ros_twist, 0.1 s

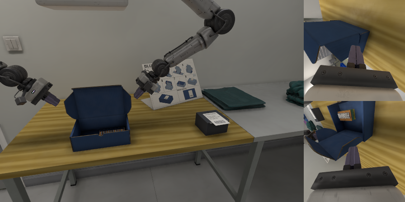R 42 -179 191, -3 70 -72, 3 -72 -70, 0. L 8 173 178, -4 -67 -75, 4 74 -67, 0. Base. Camera 775 89 480, -90 19 -40, 21 98 -1

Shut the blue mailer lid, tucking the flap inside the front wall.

right_twist: {linear: {x: -0.113, y: 0.054, z: -0.038}, angular: {x: -0.07, y: -0.03, z: 0.09}}
right_gripper: {position: 0.004}
left_twist: {linear: {x: 0.000, y: 0.000, z: 0.000}, angular: {x: 0.00, y: 0.00, z: 0.00}}
left_gripper: {position: 0.005}
cmd_vel: {linear: {x: 0.000, y: 0.000}, angular: {z: 0.00}}
